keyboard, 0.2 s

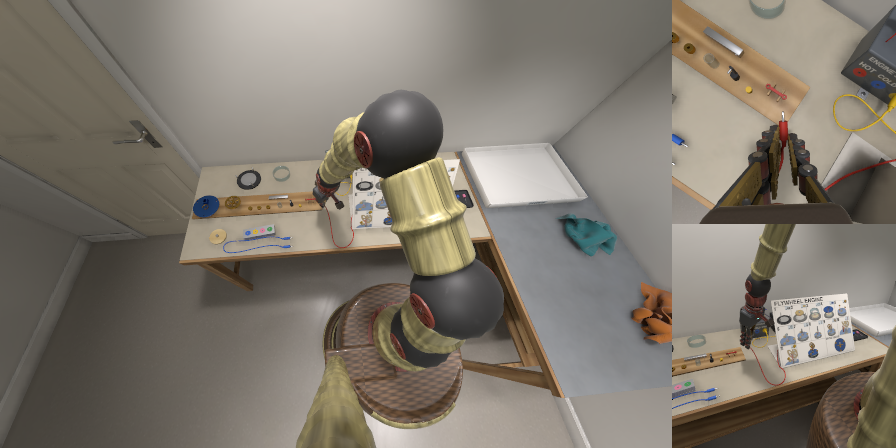R -55 816 527, -13 95 27, 76 -8 65, 10. Base. Camera 928, 0 89 45, 100 0 0

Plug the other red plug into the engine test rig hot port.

> d12 r1 w53 k1 e13 j3 x10
